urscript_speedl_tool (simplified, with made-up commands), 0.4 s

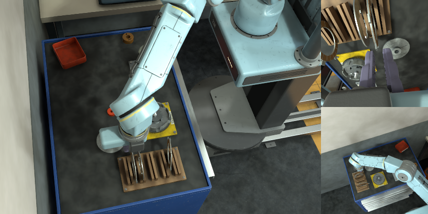R -8 826 385, 0 100 0, -97 0 -23, 13. Camera 935, 6 85 52, 100 -7 0

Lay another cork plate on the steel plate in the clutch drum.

speedl(in_tool([0.002, 0.006, 0.018, -0.01, 0.01, 0.00]), a=5)
rq_move(209)
